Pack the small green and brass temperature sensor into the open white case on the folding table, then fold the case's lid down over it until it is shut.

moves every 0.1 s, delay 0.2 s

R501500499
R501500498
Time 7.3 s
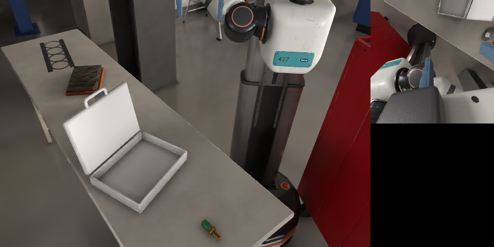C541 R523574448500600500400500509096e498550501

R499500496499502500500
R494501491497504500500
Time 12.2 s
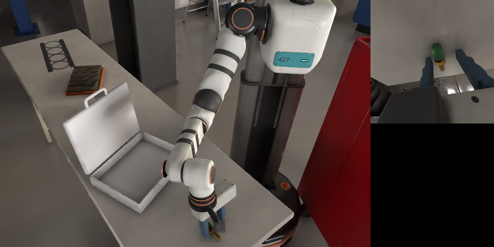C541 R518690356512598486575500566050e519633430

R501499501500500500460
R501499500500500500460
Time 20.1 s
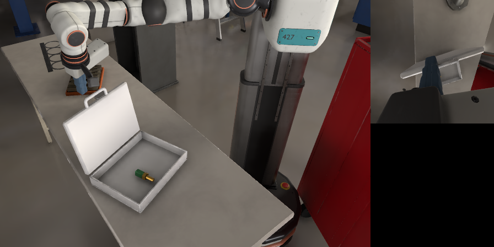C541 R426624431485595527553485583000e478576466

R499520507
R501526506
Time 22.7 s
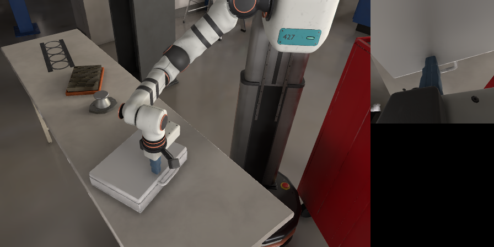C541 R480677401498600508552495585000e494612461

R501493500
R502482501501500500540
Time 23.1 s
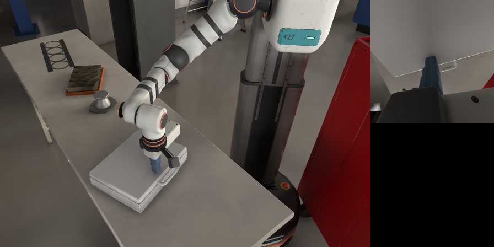C541 R480673401498600508552494585000e493611461

R510457508500500500540
R512459509500500499540
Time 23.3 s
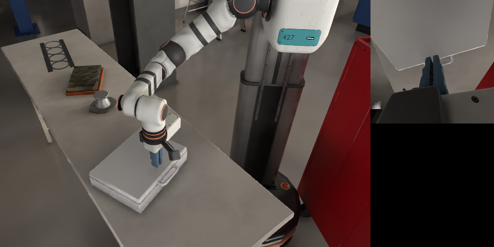C541 R481664402498600508552494585029e490607463

R511468508501500499540
R509479506501500500540
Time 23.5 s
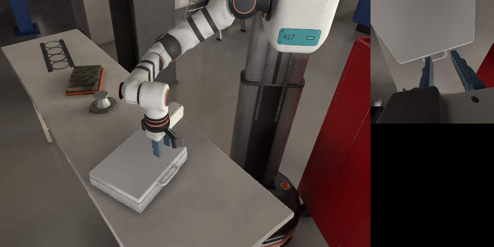C541 R484655404498600507552495585053e486602465

R506490503500500500517
hold
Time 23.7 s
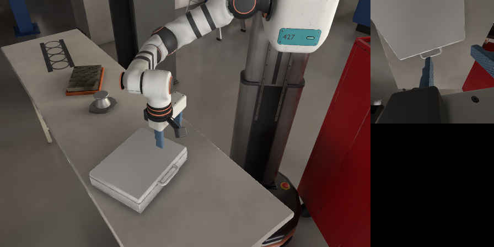C541 R485651405498600508552494585090e485600466

hold
hold
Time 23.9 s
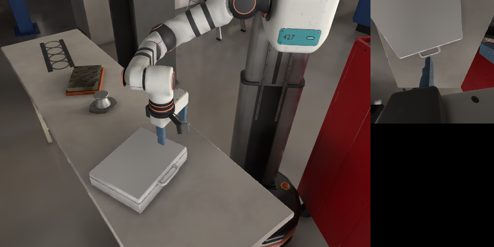C541 R486650405498600508552494585096e484598467

hold
R501499500
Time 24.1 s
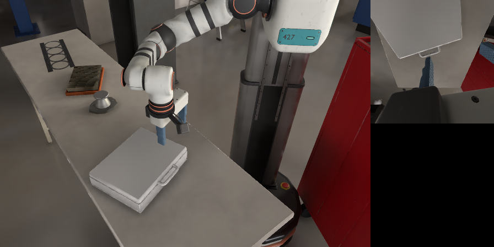C541 R486650405498600508552494585096e484598467

hold
R500499500
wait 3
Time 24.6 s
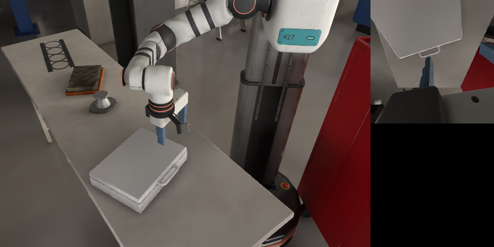C541 R486650405498600508552494585096e484598467

hold
hold
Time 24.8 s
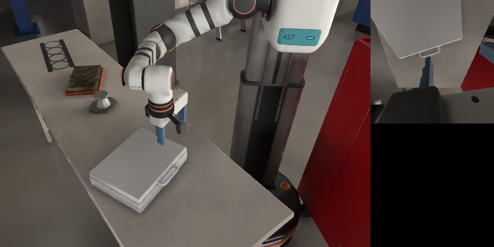C541 R486650405498600508552494585096e484598467

hold
hold
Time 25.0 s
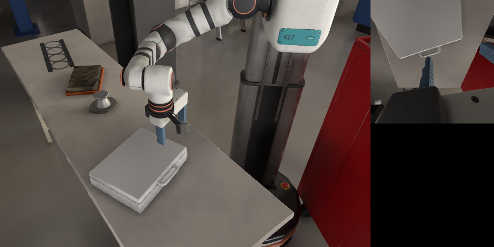C541 R486650405498600508552494585096e484598467

hold
hold
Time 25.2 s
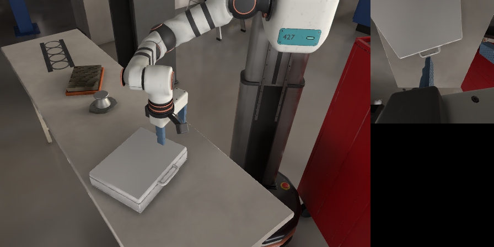C541 R486650405498600508552494585096e484598467

hold
hold
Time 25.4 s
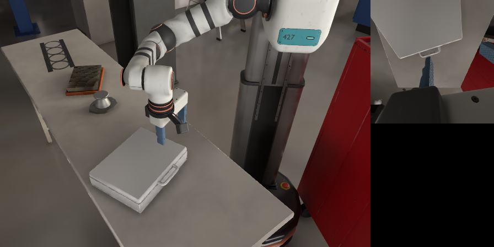C541 R486650405498600508552494585096e484598467

done
